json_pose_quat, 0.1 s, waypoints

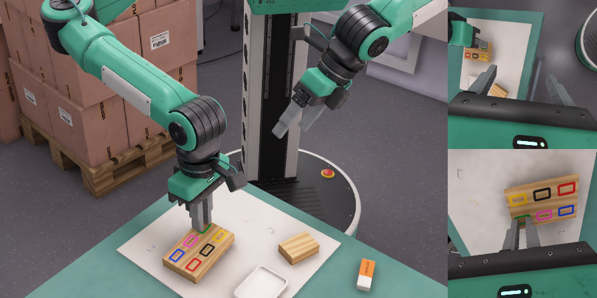R 675 -300 39, 2 1 -100, 72 -70 1, 12. L 579 -120 161, -2 -49 -87, -66 66 -36, 88. Camera 1404 -353 751, -79 10 -60, 13 99 0
{"right": {"position": [0.675, -0.300, 0.039], "rotation": [0.001, -0.921, -0.389, -0.009], "gripper": 0.012}, "left": {"position": [0.579, -0.120, 0.161], "rotation": [0.097, 0.339, -0.905, 0.237], "gripper": 0.088}}

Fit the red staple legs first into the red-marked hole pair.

{"right": {"position": [0.675, -0.299, 0.034], "rotation": [0.001, -0.921, -0.389, -0.002], "gripper": 0.010}, "left": {"position": [0.590, -0.143, 0.140], "rotation": [0.126, 0.447, -0.829, 0.312]}}
